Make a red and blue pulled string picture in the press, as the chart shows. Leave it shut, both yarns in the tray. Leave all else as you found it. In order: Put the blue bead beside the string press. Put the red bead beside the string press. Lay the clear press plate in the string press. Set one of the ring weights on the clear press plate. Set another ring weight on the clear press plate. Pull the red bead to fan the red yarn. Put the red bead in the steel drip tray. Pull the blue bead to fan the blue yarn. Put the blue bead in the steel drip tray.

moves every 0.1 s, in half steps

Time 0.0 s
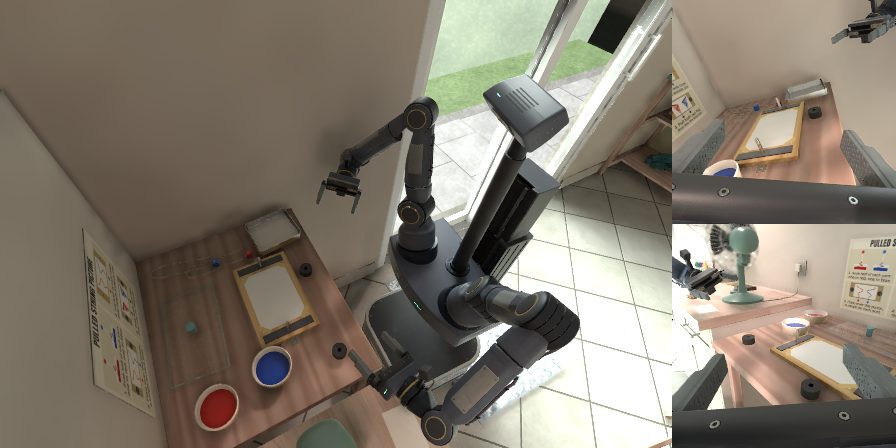C550 R501716446474507404404490525110e568654489 L521716333439507579574540554110e607666325

R502498501 L502498501
L511498502498498500500
L521498501496496499500
L543498500493494497500
L566498499489490498500
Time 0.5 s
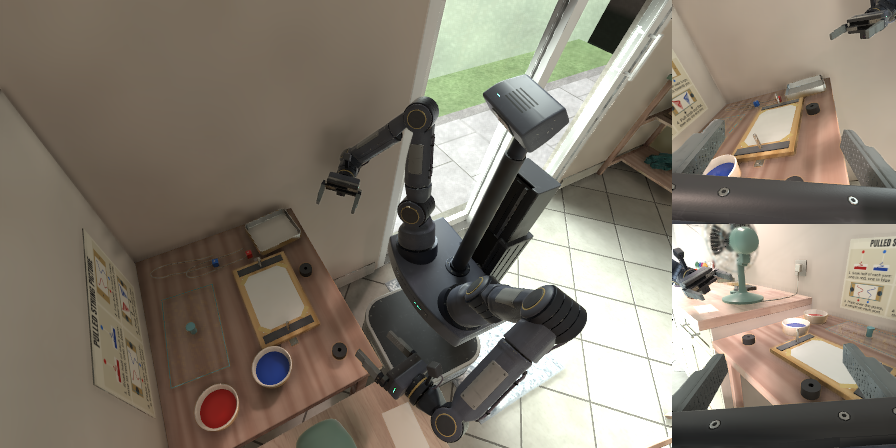C550 R501715446474507404404490525110e568654489 L527716333436510577573541555110e611663327

L582496499487486497500
L589496502485486495500
L593496501485486495500
L593498501485486495500
L593498501486486493500
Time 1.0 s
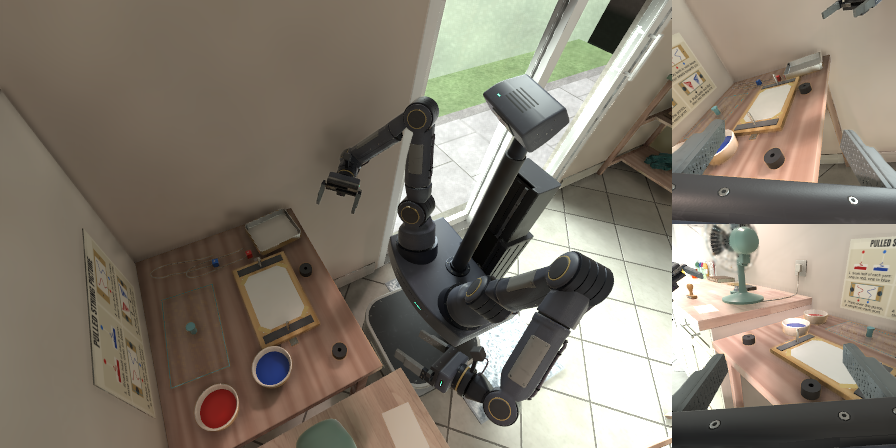C550 R502715446474507404404490525110e568654489 L550716333427522565567546559110e627656343

L593498501486486493500
L592496499486488493500
L592496499486488493500
L592496499486488491500
L594498498486486491500
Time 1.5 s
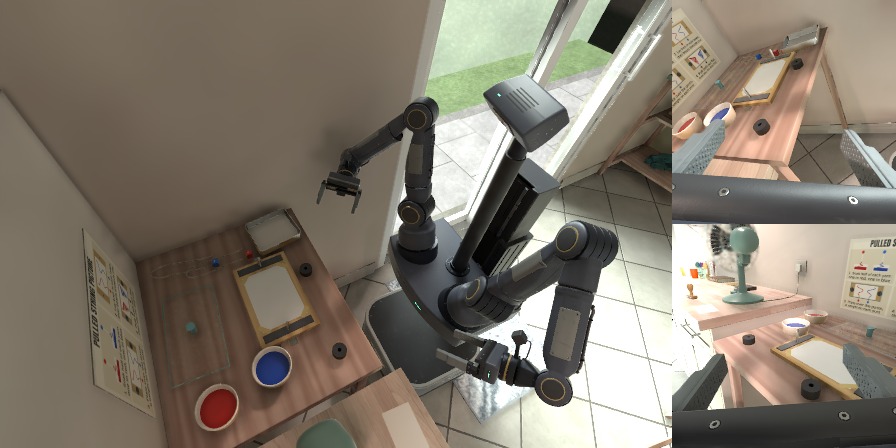C550 R502715446474507404404490525110e568654489 L573715333422535552562549561110e638653363

L592498499486488491500
L588498498488488491500
L571498498490490492500
L551498498495494495500
L529498499497498497500
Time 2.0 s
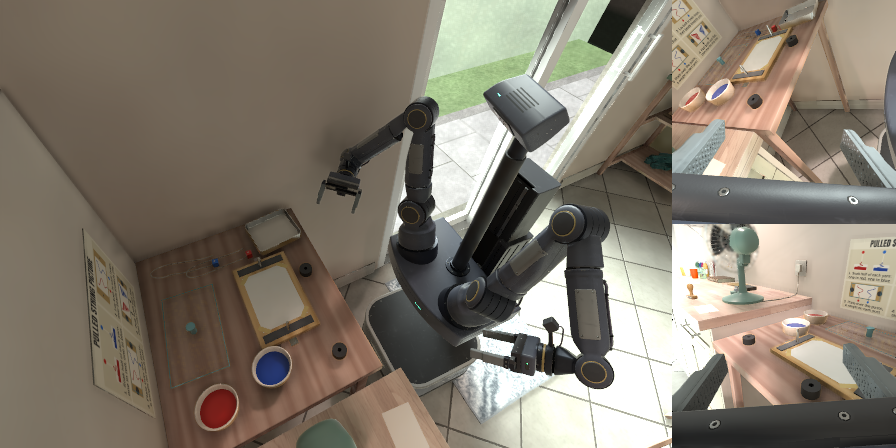C550 R502715447474507404404490525110e568654489 L591715332420543542560551562110e641653377

L512498499
L504500499
hold
hold
R500496500 L500496500
R500488500e500488500 L500486500e496486501
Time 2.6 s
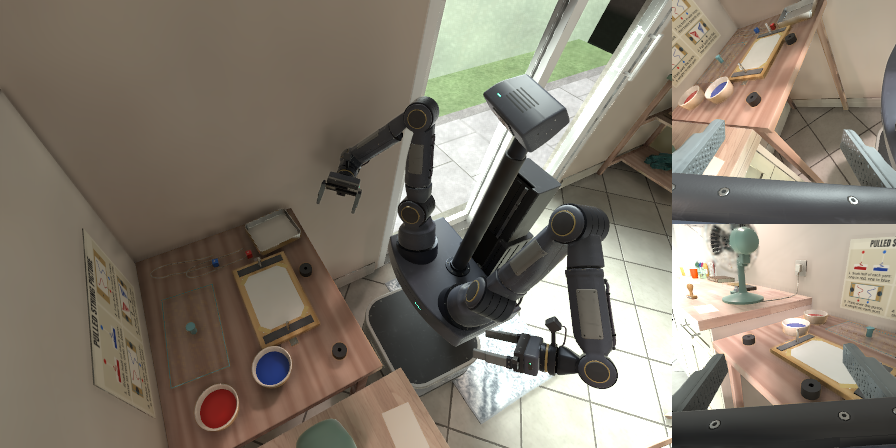C550 R502715447474507404404490525110e568654489 L592714332420544542560551562110e641653377

R500474500e498474500 L500474500e496472501
R500462500e498460500 L500462500e498460499
R502454500e502456500 L500454500e500458502
R502444500e509454496 L500444500e501456506
R502446500e505454497 L500448500e501456506
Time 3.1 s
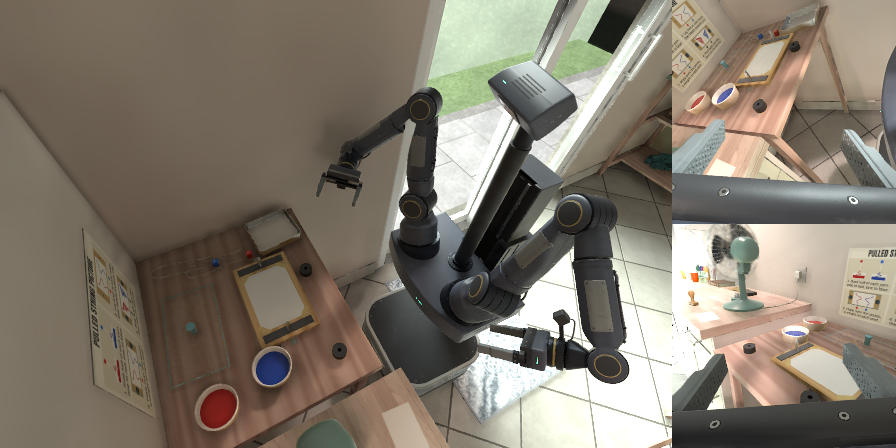C550 R502705446474507404404490525110e569645488 L591704332420544542560551562110e640644378

R500454500e500456500 L502454500e500456502
R500458500e498456500 L502456500e500456500
R500456500e500458500 L500456500e500458500
R500458500e500458500 L500458500e500456500
R502458500e498458500 L500460500e500458500
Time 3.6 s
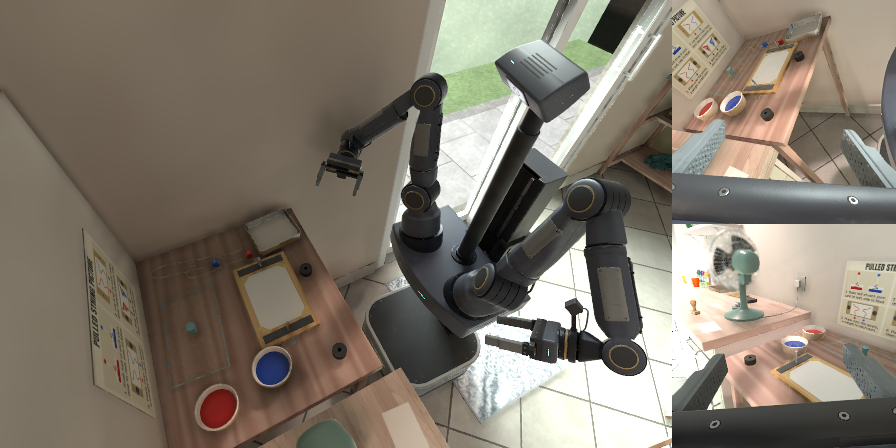C550 R502693446474507404404490525110e569633488 L592692332420544542560551562110e640633378

R502458500e500458500 L500458500e500458500
R500454500e502456500 L500456500e500456502
R500456500e498456500 L502456500e500456500
R500460502e497458503 L502460500e500456498
R502456500e500456500 L500456500e500456500
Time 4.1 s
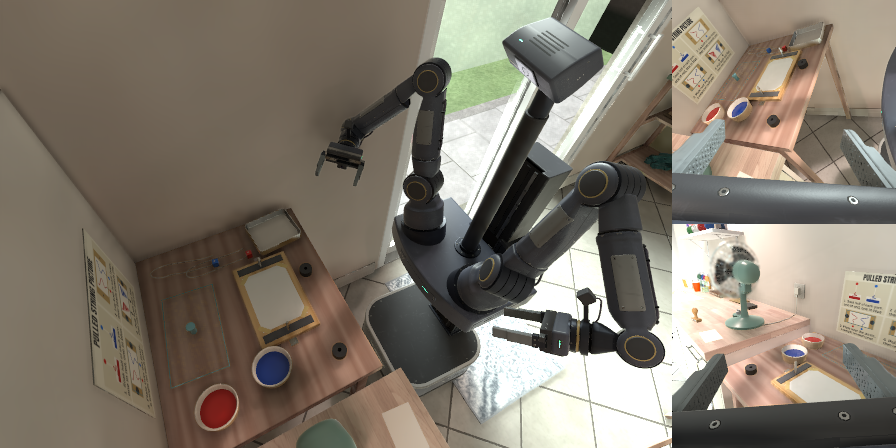C550 R502682447474507404404490525110e569622488 L592682332420544542560551562110e640622378

R502458500e498458500 L500458500e500458500
R500456500e500458500 L500456500e500458502
R500460500e497458503 L502460500e500456498
R500468500e491458506 L500468500e497454495
R500484500e491474506 L500484500e497470495
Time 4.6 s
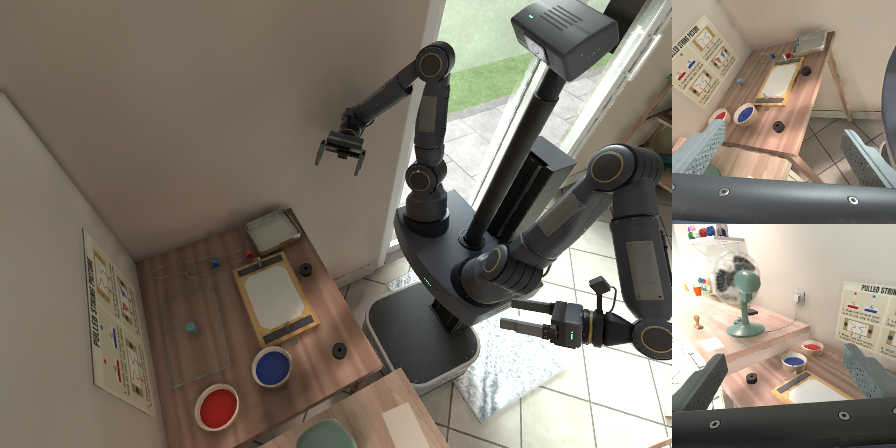C550 R502672446474507404404489525110e568612488 L592671332420544542560551562110e640611378

R500494500e497490503 Le500488498
hold
hold
hold
B503501500
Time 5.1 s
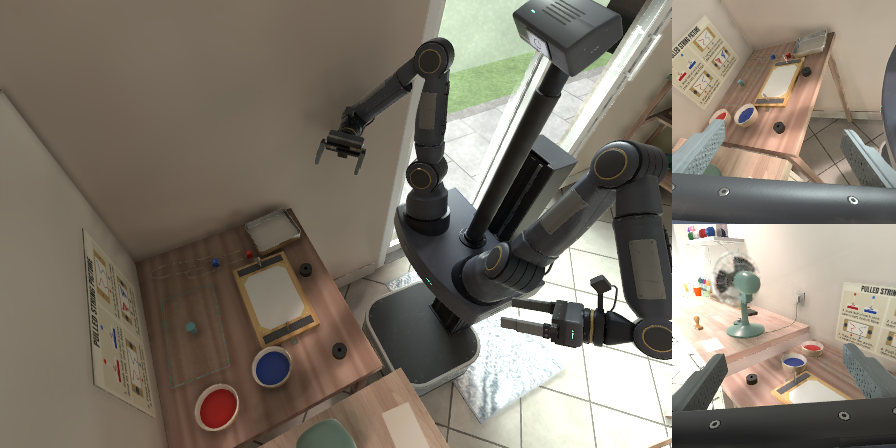C550 R502672446474507404404490525110e568610489 L591671332420544542560551562110e640610377

B514505500
B529511500
R494500493 B542516500
B549518499
B550519499
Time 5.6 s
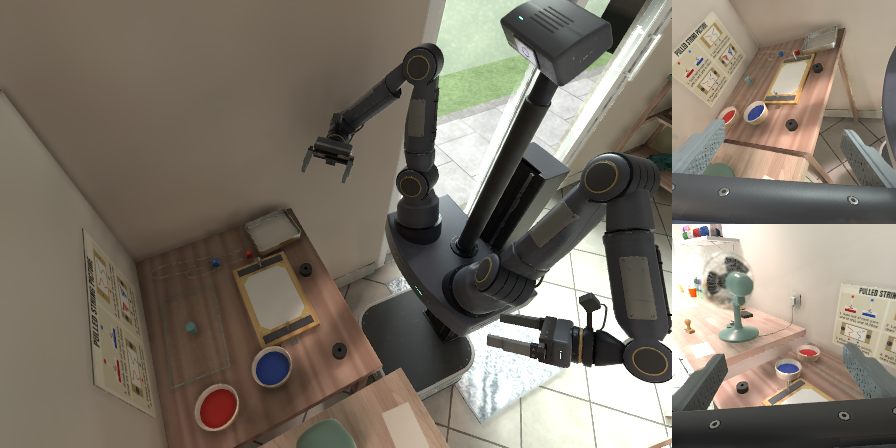C550 R490672435474507404404490525110e556610477 L580671321420544542560551562110e629610366

B543516499
B529511500
L508496506 B514505500
hold
hold
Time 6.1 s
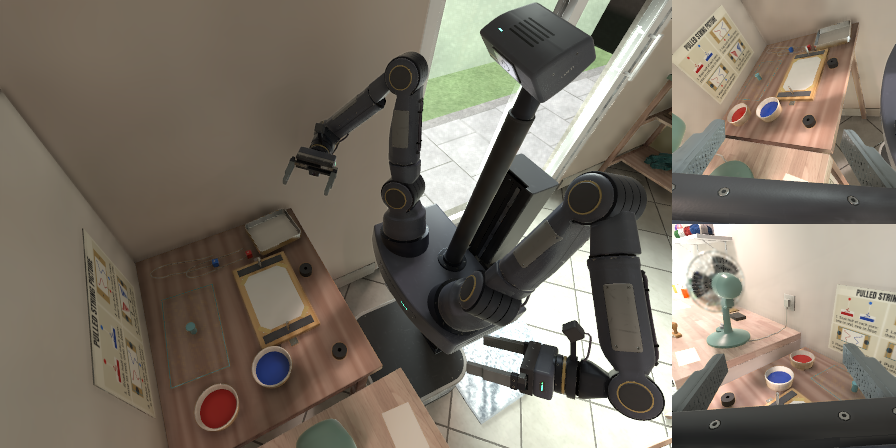C550 R480672425474507404404490525110e547610467 L570671311420544542560551562110e619610356

hold
hold
hold
hold
hold
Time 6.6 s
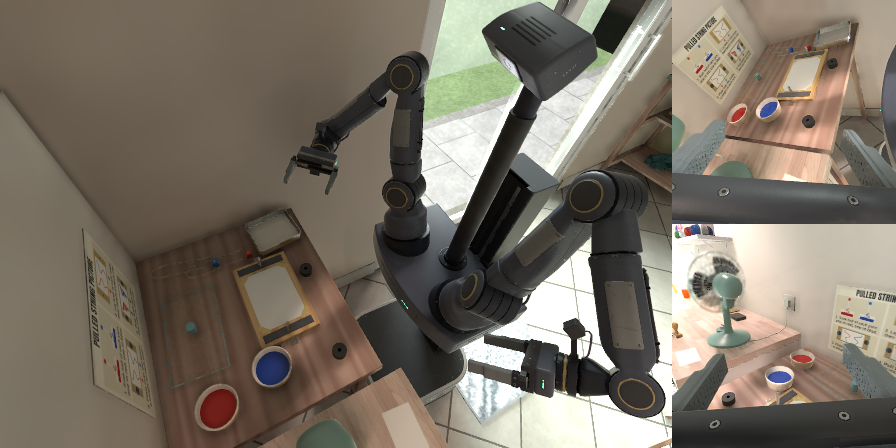C550 R480672426474507404404490525110e547610468 L570671311420544542560551562110e619610356

R490508500502504500460
R475520498505508497460
R452540495509514496460
R429558494515522492500
R413572496516528490460
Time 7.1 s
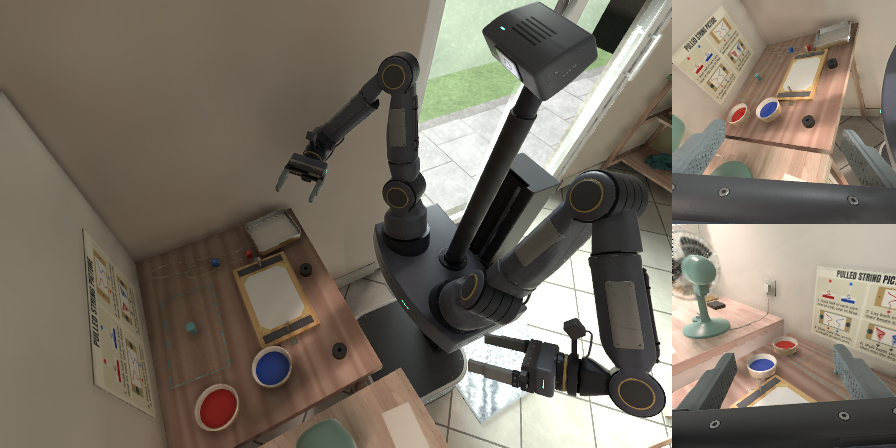C550 R469681425463516408407491536084e542612471 L570671311420544542560551562110e619610356

R406576495518532488460
R404578496518532488461
R404580496517532486500
R402582494517532486500
R404580496517532484500
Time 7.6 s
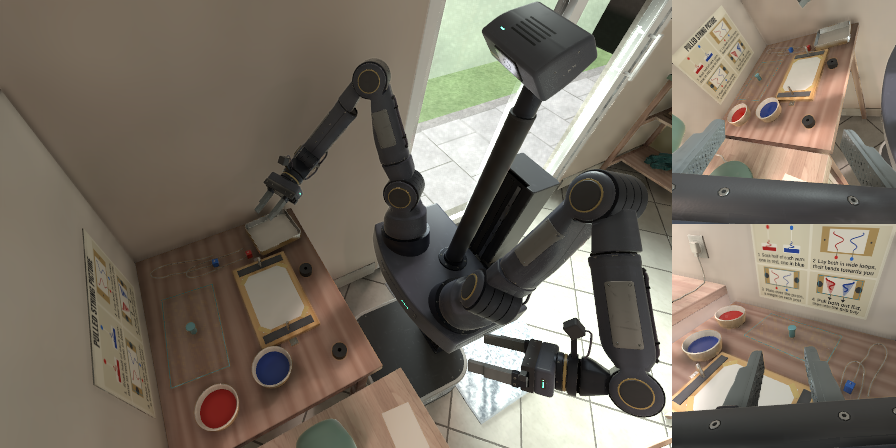C550 R444702423444533424419495558038e525619476 L570671311420544542560551562110e619610356

R407578497517534484500
R407578497515534484500
R407578497512534483500
R405580498512534481500
R409578499512534481500
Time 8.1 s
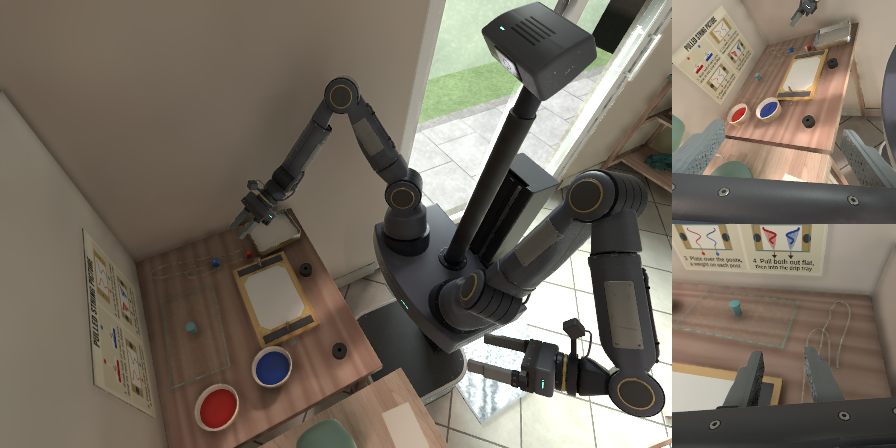C550 R422720422432549445436498577038e506630475 L570671311420544542560551562110e619610356

R409580497512534481500
R415572497510530481500
R423564498508528484500
R445546501505522488500
R466526502503514493500
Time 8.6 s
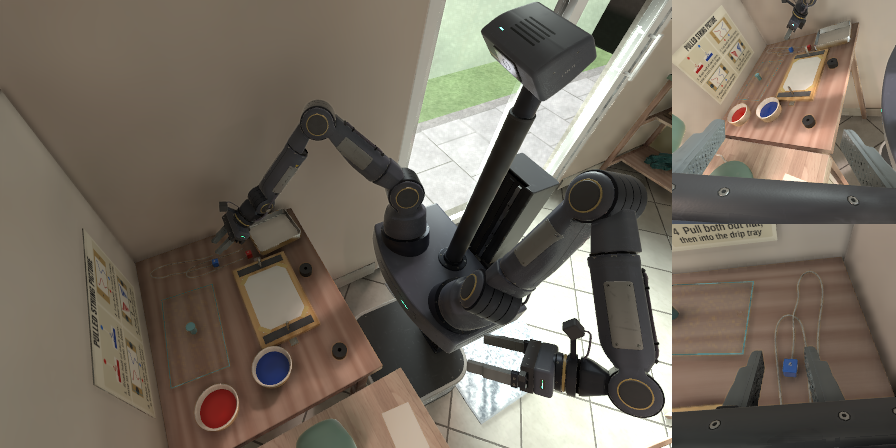C550 R401739421430564467457500590038e489640460 L570671311420544542560551562110e619610356

R484510504501508498500
hold
R500498500
hold
hold
R498508499501502498500
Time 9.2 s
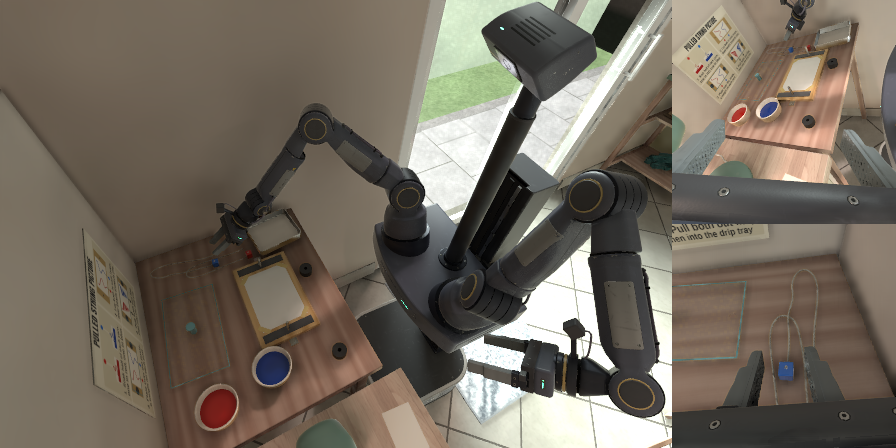C550 R400740421430564469459500591038e488642457 L570671311420544542560551562110e619610356

R491520496501506496500
R484542492503510493500
R479560491504512491500e469538437
R484568492504508493500e469544439
R493562496501504496500e474542459
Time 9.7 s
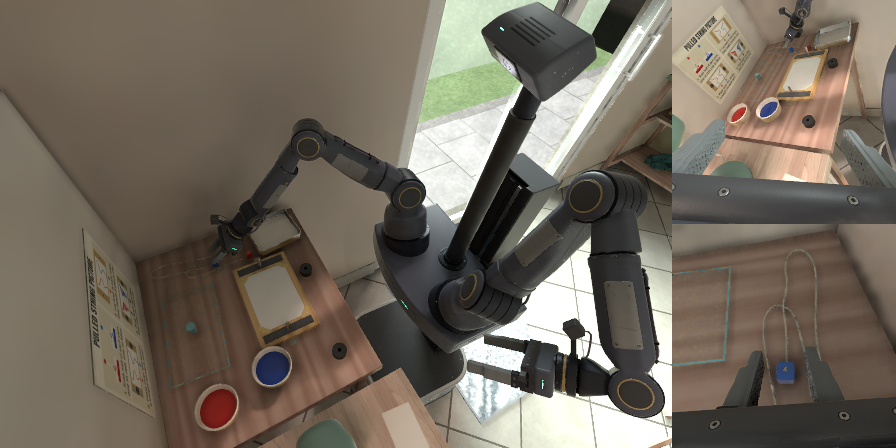C550 R396752419432569475466500594038e482649446 L570671311420544542560551562110e619610356

R500548500e480534476
R502532501e488524484
R502516500e494514491
Re497506497
R500496500
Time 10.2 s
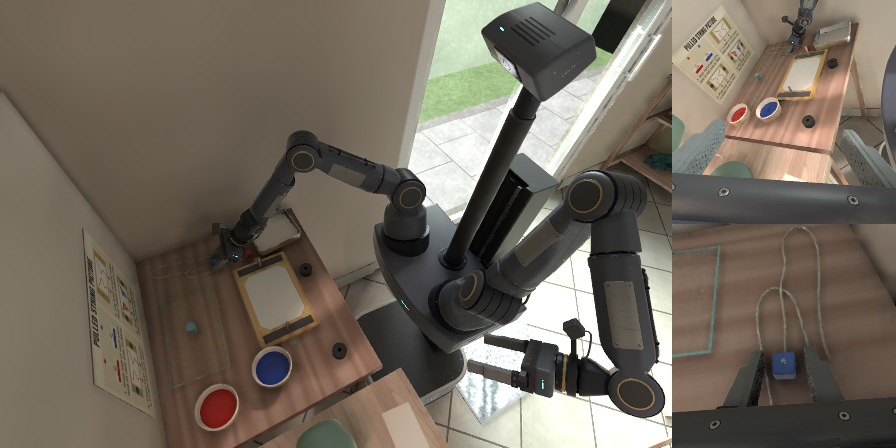C550 R395759419432570475466500594038e479654443 L570671311420544542560551562110e619610356

hold
R502498501500500500462
hold
hold
hold
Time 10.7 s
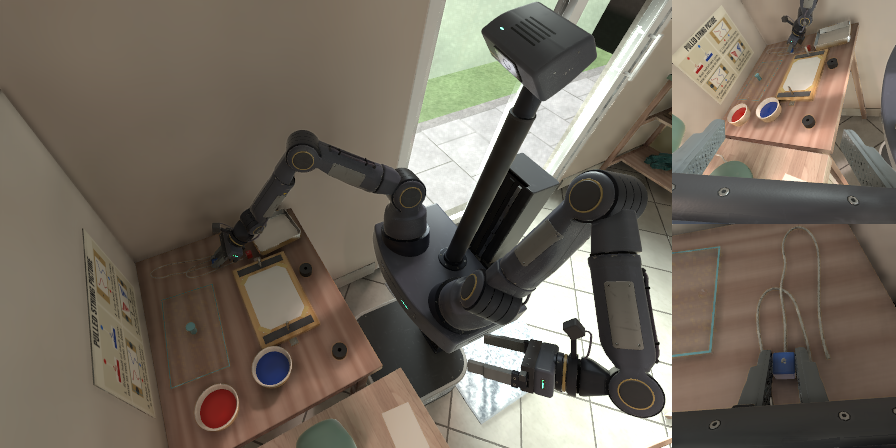C550 R395759419433570475466500594019e479654443 L570671311420544542560551562110e619610356

hold
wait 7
R502486500
R502472500
R500446500
R498428500
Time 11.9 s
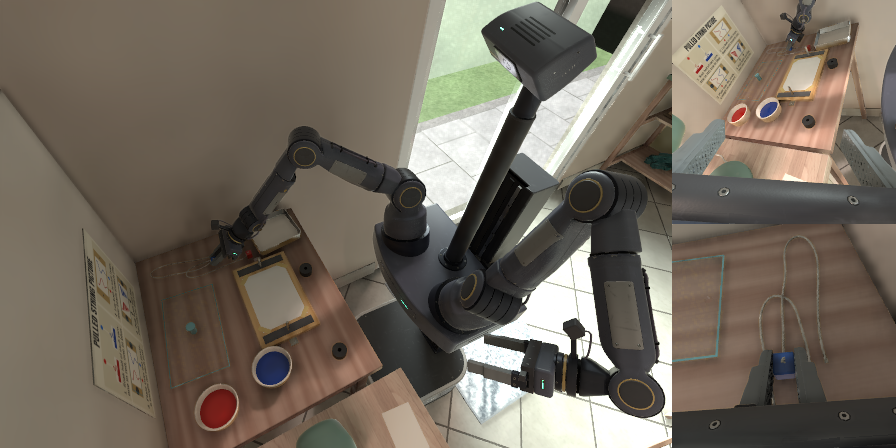C550 R395754419433570475466500594019e481650444 L570671311420544542560551562110e619610356

R498402500500500502500
R498390500500498502500
R498380499
R496378501499498502500
R496378499499496504500e542464556
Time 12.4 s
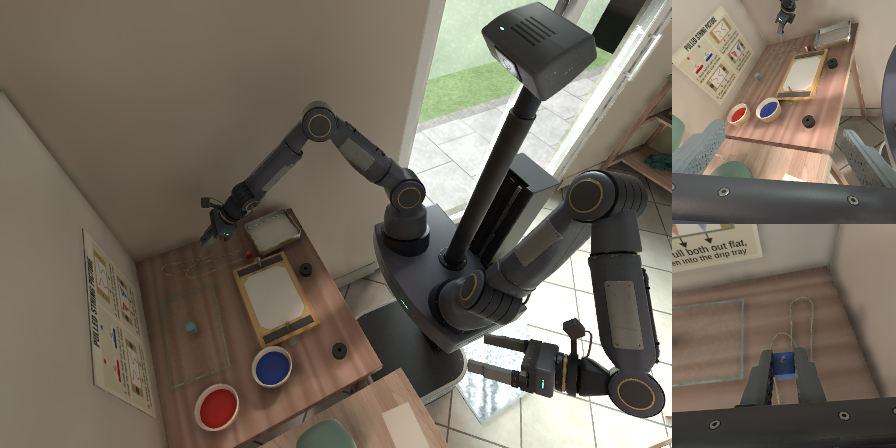C550 R394727419432569475465500594019e491637457 L570671311420544542560551562110e619610356

R496378499499496504500e540470546
R497376497499496504500e538472538
R498380499499496502500e534476531
R496380501497498503500e532478523
R498380500497498503500
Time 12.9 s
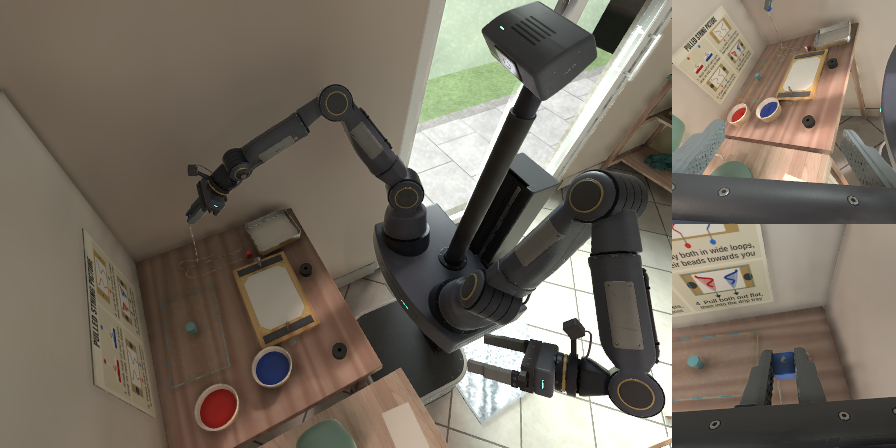C550 R393696418430566472462500593019e500630466 L570671311420544542560551562110e619609356

R498382499499496504500
R498380499499496504500e515492513
R496382499e510496508
R498388500499498502500
R498406499499498504500
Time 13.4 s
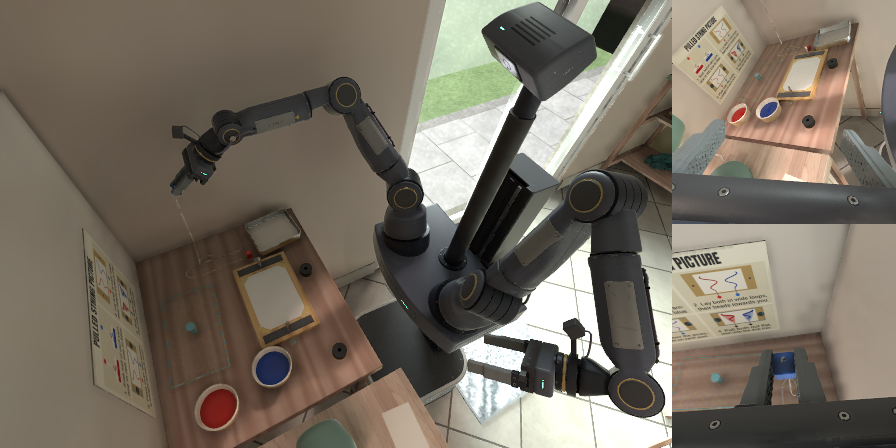C550 R392666418430564469460500592019e504628468 L570671311420544542560551562110e619610356

R500426498499498504500
R500452500499498502500
R500474500
hold
hold
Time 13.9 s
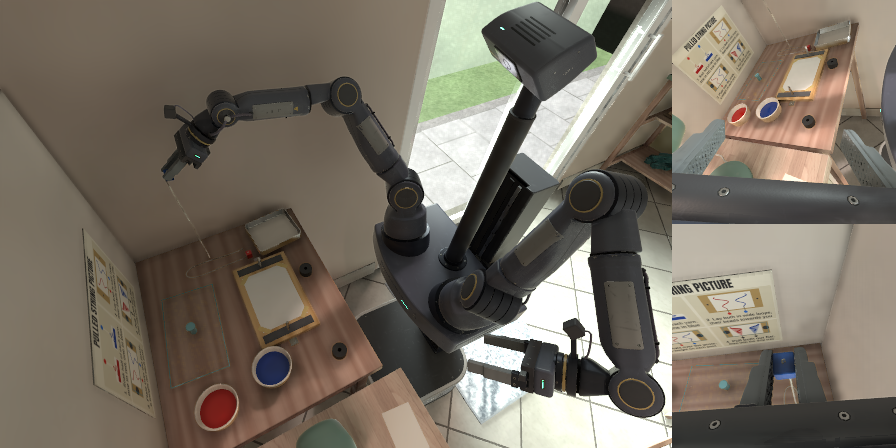C550 R391655418429563468459500591019e504628467 L570671311420544542560551562110e619610356

hold
hold
hold
R504476501
R504452501
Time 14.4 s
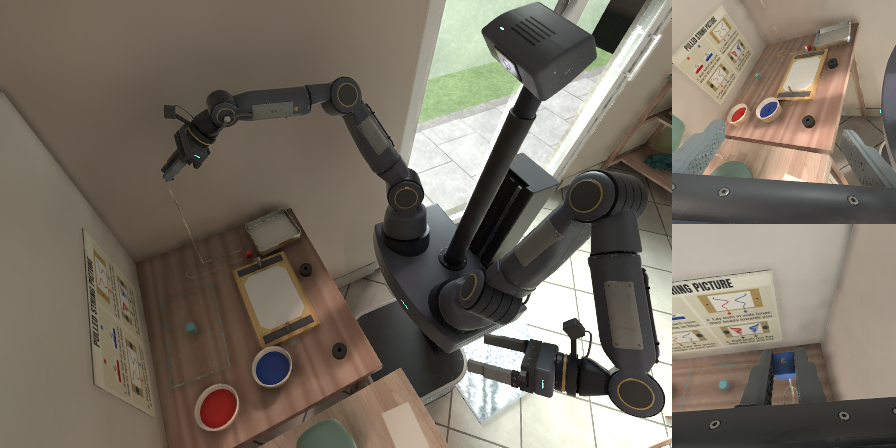C550 R391654418429563468459500591019e504628467 L570671311420544542560551562110e619610356

R505424497
R508408492
R515408484
R521426477
R527452467500502502500
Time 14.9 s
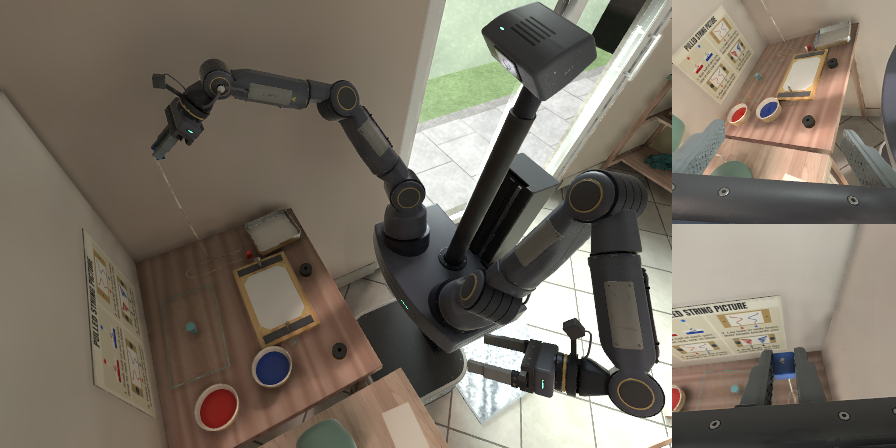C550 R394634415429563468459500591019e502627461 L570671311420544542560551562110e619610356

R534478459
R542494451
R548500443
R554498434
R559498427
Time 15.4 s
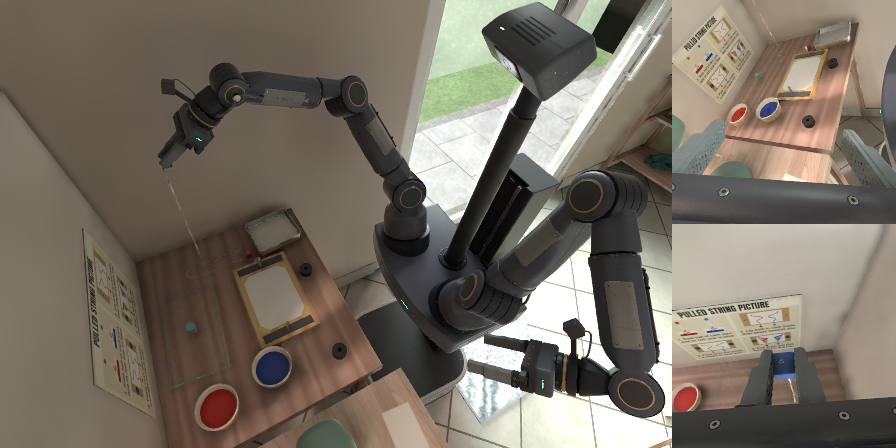C550 R404631402428562469460499592019e508622459 L570671311420544542560551562110e619610356

R567498416
R572498411
R573498409
R574498406
R576498404
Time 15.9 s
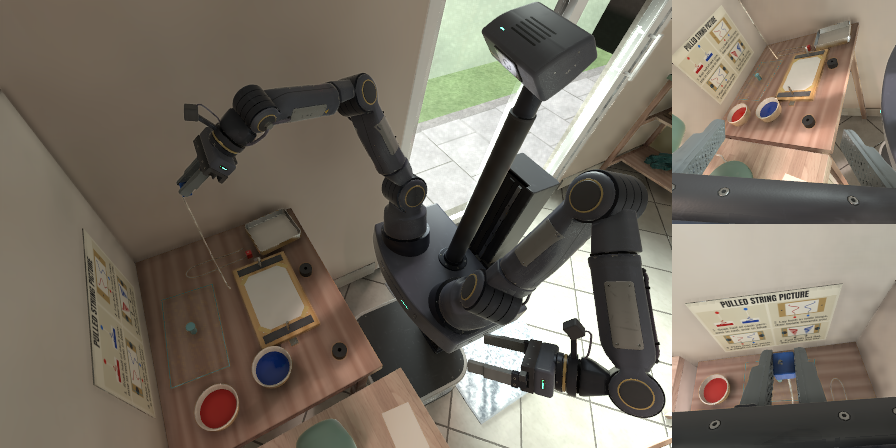C550 R421631379428562469460499592019e513618453 L570671311420544542560551562110e619610356

R573500409500502500500
R574500406
R574500406
R573498409
R568498414
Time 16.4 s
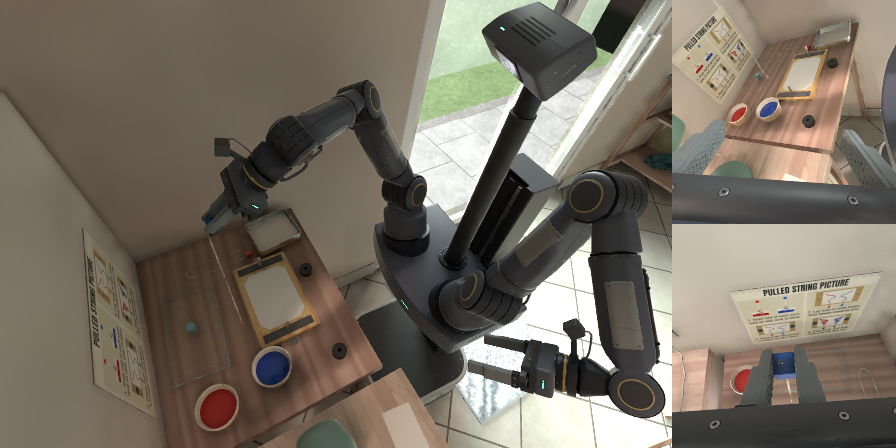C550 R440631355428562470461499592019e514617440 L570671311420544542560551562110e619610356

R560498424
R554498432498500500500e512500446
R549502439
R543510449
R535534459
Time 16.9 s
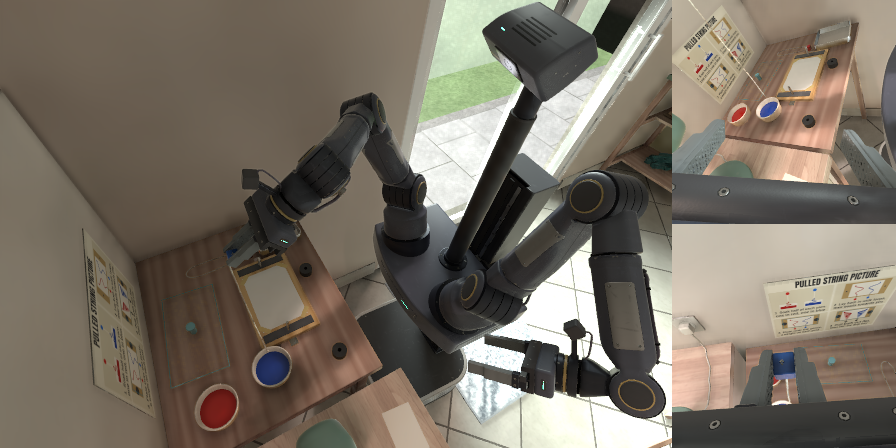C550 R453632337428562469461500592019e517617427 L570671311420544542560551562110e619610356

R529556466500502500500
R521584477
R515602484501500498500
R509616494
R506614499
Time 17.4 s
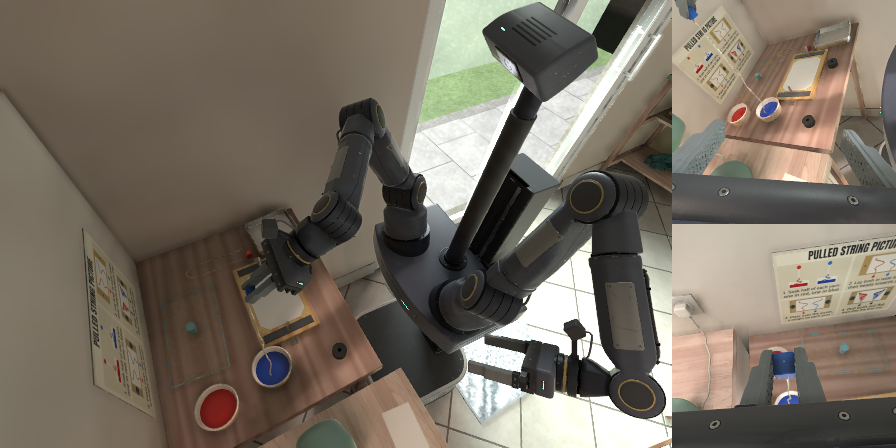C550 R458654330428563470461499592019e516618425 L570671311420544542560551562110e619610356

R502614501500500498500
R502614501501500496500
R501616504
R501616504
R501614504
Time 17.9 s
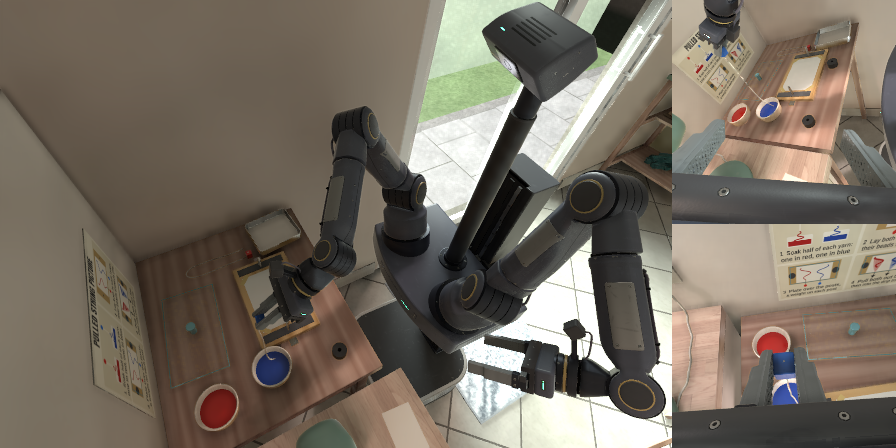C550 R458684330429564471462500592019e512622421 L570671311420544542560551562110e619610356

R502614501501500498500
R502610501
R500594502500500498500
R503572503
R501546504
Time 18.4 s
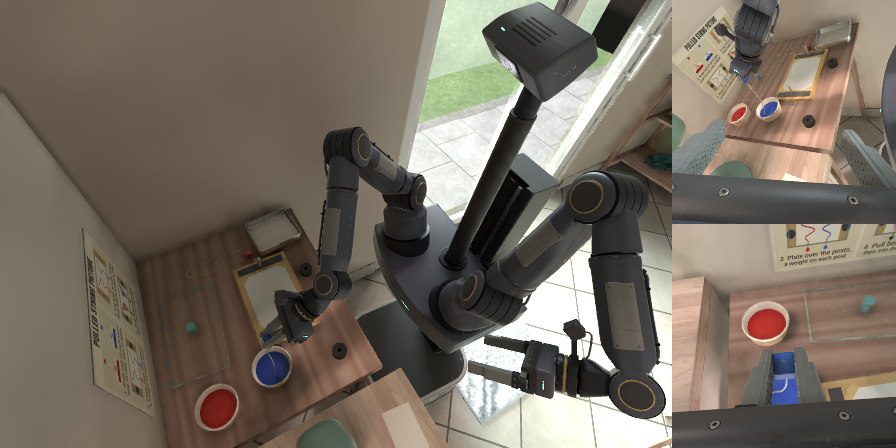C550 R458710330430565471462500592019e507628412 L570671311420544542560551562110e619610356

R503522503
hold
hold
hold
hold
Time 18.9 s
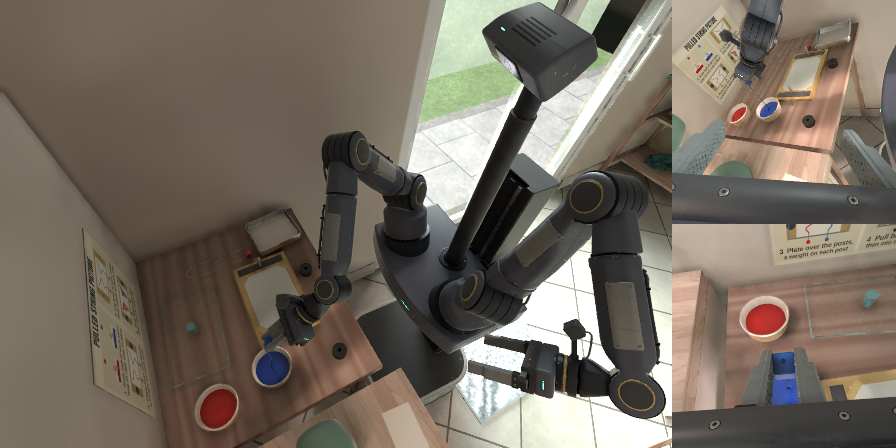C550 R458713330430565471461500592019e507630411 L570671311420544542560551562110e619610356

hold
R499496504
hold
hold
hold
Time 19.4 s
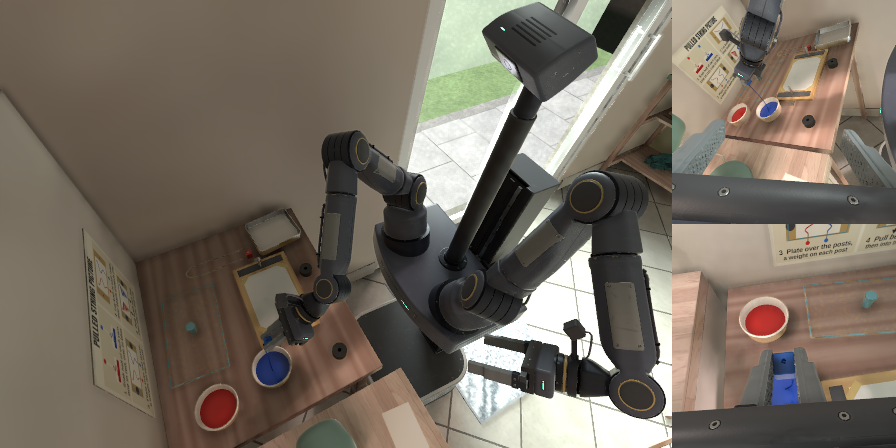C550 R458713331430565471461500592019e507629411 L570671311420544542560551562110e619610356

hold
R503480503
R503456503
R502420501
R500396502500502500500
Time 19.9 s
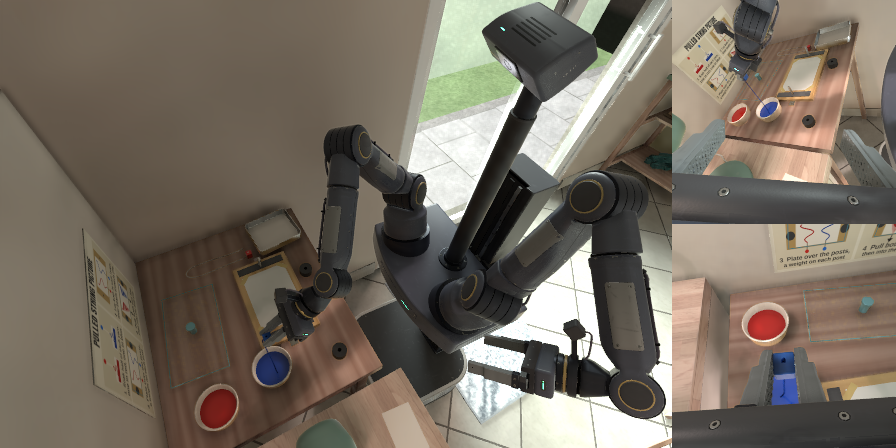C550 R458705331430565471462500592019e508627415 L570671311420544542560551562110e619610356

R500386502
R500384502500502500500
R501384504
R503386503500502502500
R502400501
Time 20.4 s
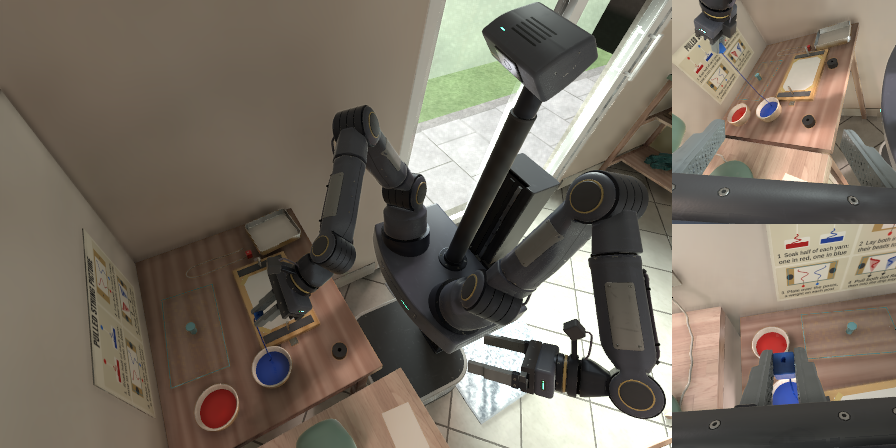C550 R458675331430565472463500593019e513620423 L570671311420544542560551562110e619610356

R500424502
R500446502498502500500
R501456504
R501462504499502502500
R500462502
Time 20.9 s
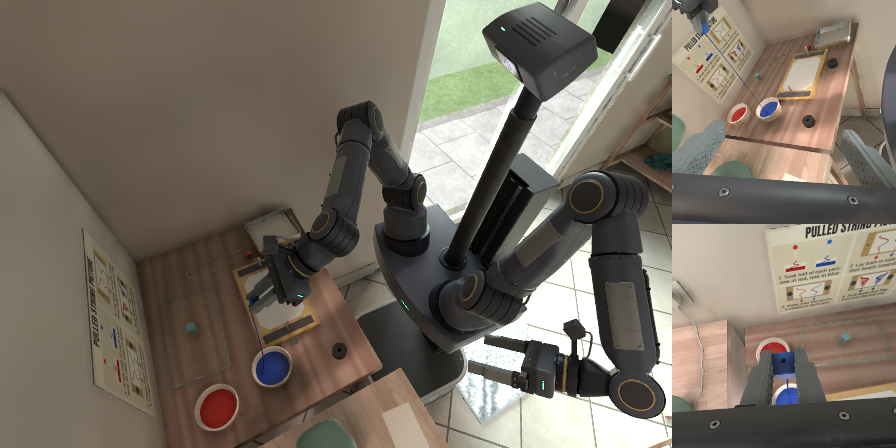C550 R458661331429565473464500593019e515619424 L570671311420544542560551562110e619610356

R502464501500502502500
R502462501
R501460506
R498452509498502500500
R496436517498504500500
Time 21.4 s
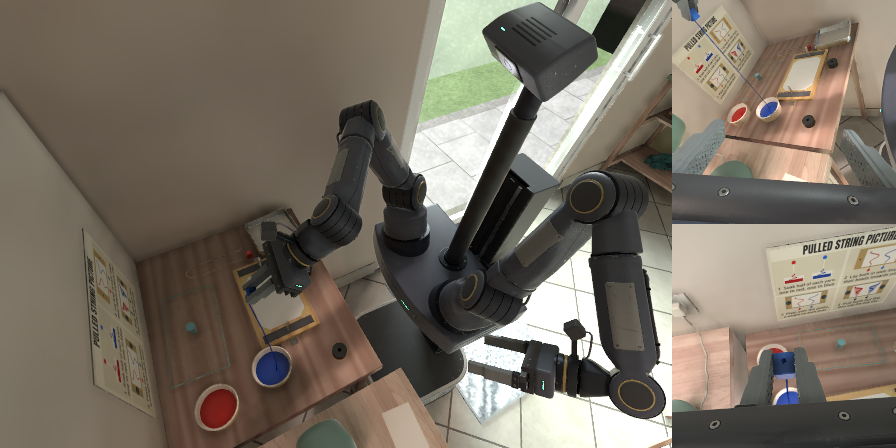C550 R458651331428564474465500594019e516619423 L570671311420544542560551562110e619610356

R493422524500506500500
R490418535500508502500
R486422544500510502500
R482442556498512500500
R480468564500512500500
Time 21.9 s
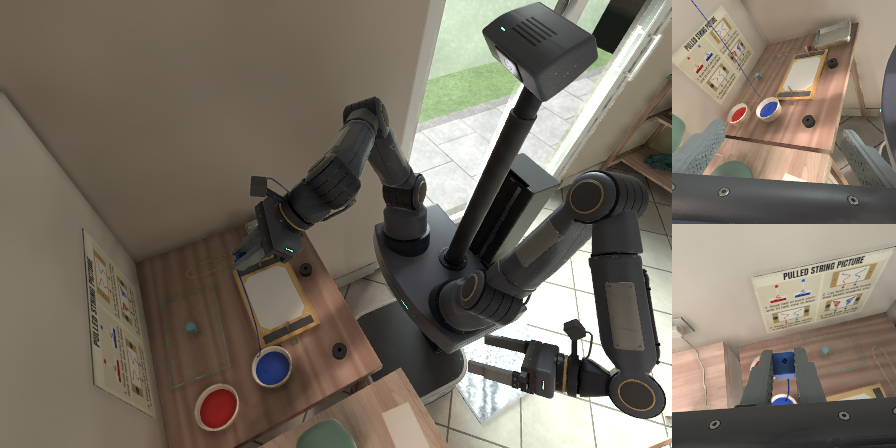C550 R455633340426564479472500596019e518617425 L570671311420544542560551562110e619610356

R475486578500512502500
R471496587500512502500
R467498596500512500500
R466498600500512500500
R466498607500512500500
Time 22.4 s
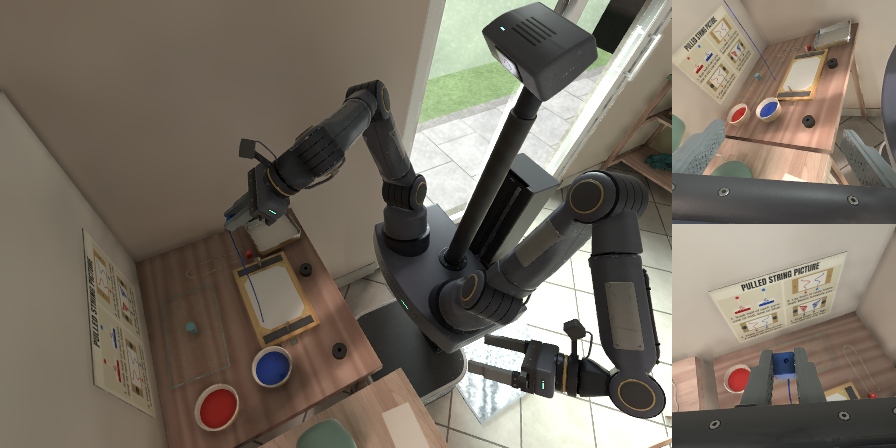C550 R447631362424563487483499598019e520614440 L570671311420544542560551562110e619610356

R464498609500510500500
R464498609500510500500
R465500605500512500500
R470500591500512500500
R471498585500512500500
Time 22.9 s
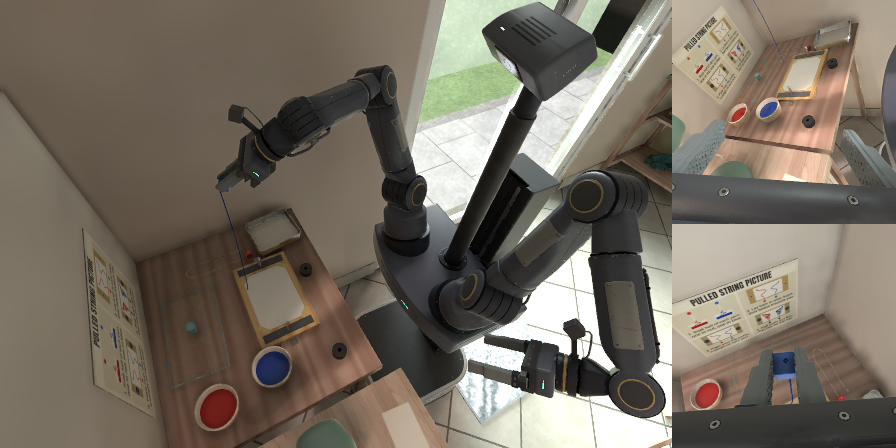C550 R438631388423563494492500600019e525612454 L570671311420544542560551562110e619610356

R476498573500512500500
R478498565500512500500
R484500553500512500500
R486502544500512500500
R489510533500510502500
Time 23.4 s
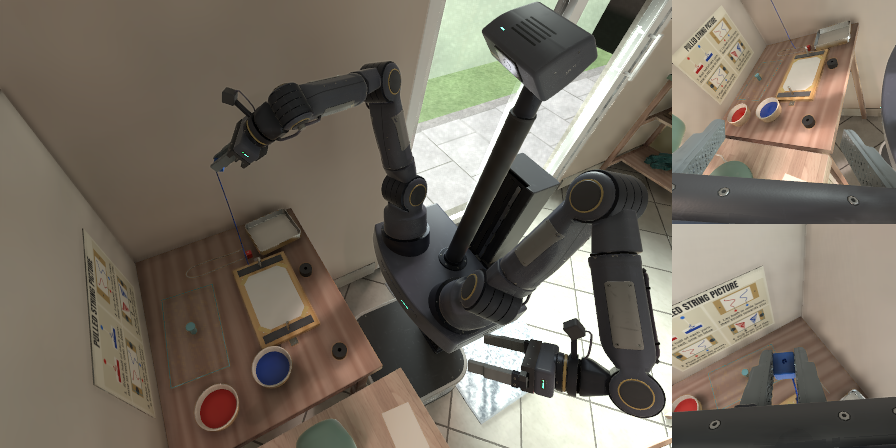C550 R432632403423563502502500600019e528612459 L570671311420544542560551562110e619610356

R493518524500510502500
R499518515500508500500
R500514508500506500500
hold
hold
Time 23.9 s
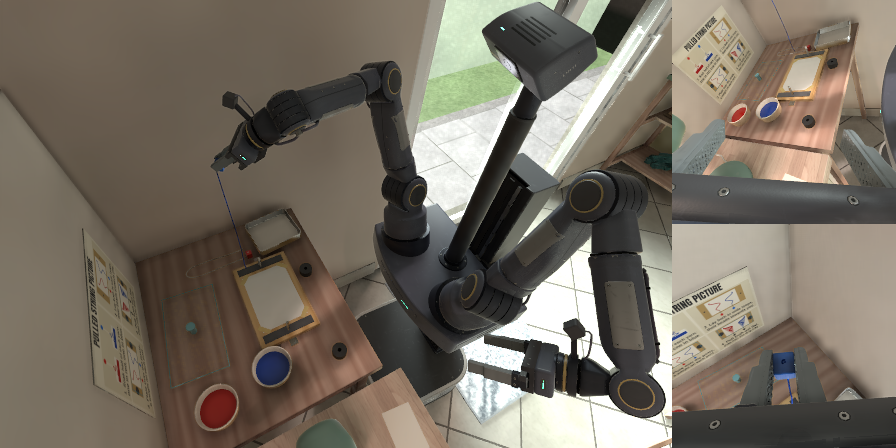C550 R431635407422563507508500600019e528612459 L570671311420544542560551562110e619610356

hold
hold
hold
R502500500
hold
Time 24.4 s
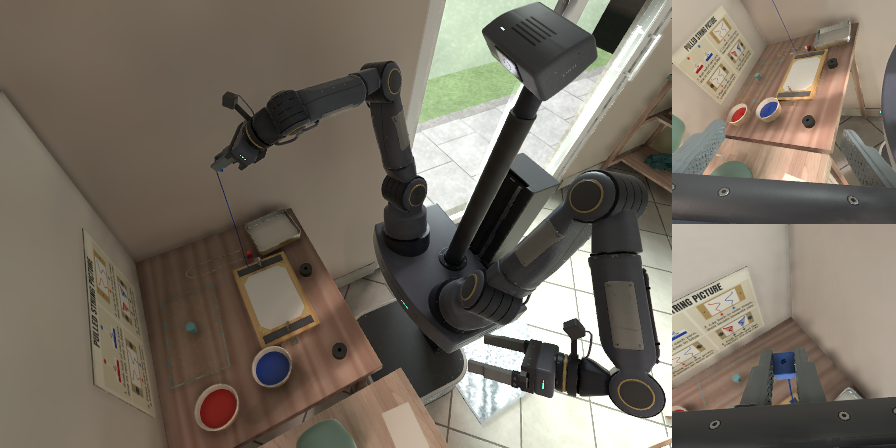C550 R431635406422563507508500600019e528612459 L570671311420544542560551562110e619610356

hold
R502500501
hold
hold
R503504497
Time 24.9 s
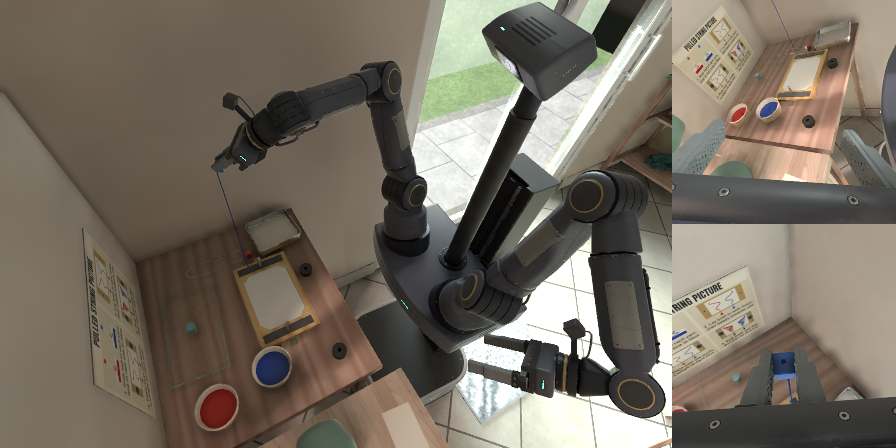C550 R431636406422563507508500600019e528612459 L570671311420544542560551562110e619610356

R507512488
R513526478
R518536471500498498500
R519546467
R520554464
